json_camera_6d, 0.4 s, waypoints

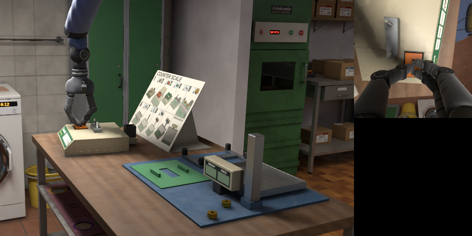R -385 10 1808, -4 98 21, -94 4 -35, 2, tips 0 -13 176, 15 12 177, -15 12 177. Base. Camera 493, 3 -98 -21
{"arm": {"position": [-0.385, 0.010, 1.808], "rotation": [0.346, 0.207, -0.915, -0.938, 0.038, -0.345], "gripper": 0.002, "thumb": [0.000, -0.013, 0.176], "index": [0.015, 0.012, 0.177], "middle": [-0.015, 0.012, 0.177]}, "base": [0.000, 0.000, 0.000]}

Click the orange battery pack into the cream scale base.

{"arm": {"position": [-0.385, 0.020, 1.810], "rotation": [0.346, 0.208, -0.915, -0.938, 0.038, -0.346], "gripper": 0.000, "thumb": [0.000, 0.009, 0.166], "index": [0.015, -0.006, 0.170], "middle": [-0.015, -0.006, 0.169]}, "base": [0.000, 0.000, 0.000]}
